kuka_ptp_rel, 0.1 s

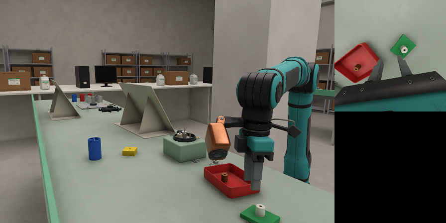R joints -29 9 87 -1 84 52, 667 339 976, 0 -1 -100, 38 92 -1, 40. Camera 1079 773 1248, -38 -91 -17, -92 39 0

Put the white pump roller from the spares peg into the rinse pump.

PTP_REL {A1 -0.39, A2 0.37, A3 0.08, A4 0.01, A5 -0.47, A6 0.40}
